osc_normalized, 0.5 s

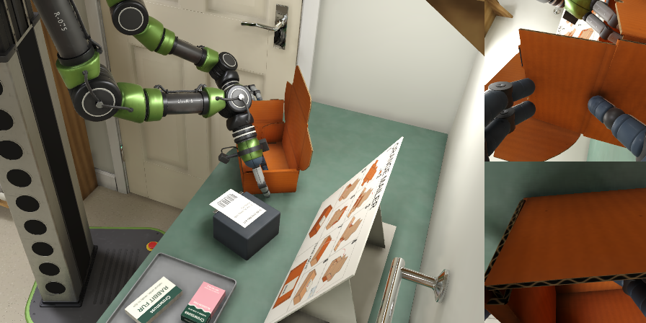R 526 -121 23, 34 6 -94, -11 99 2, 69, tips 0 -44 145, 12 43 147, -12 43 146. L 507 103 103, 43 -88 19, 2 -20 -98, 48, tips 0 30 145, 12 -36 146, -12 -35 146. Base. Camera 436 -1145 908, 2 78 -62, 100 -1 2

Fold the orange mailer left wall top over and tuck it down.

[-0.004, 0.000, 0.003, 0.000, 0.000, 0.000, -0.18, 0.000, 0.000, 0.000, 0.000, 0.000, 0.000, 0.000, 0.000, 0.000, 0.007, -0.079, -0.041, 0.550, 0.050, -0.006, -0.03, 0.000, 0.054, 0.004, 0.000, 0.000, 0.000, 0.000, 0.000, 0.000, 0.000, 0.000, 0.000]
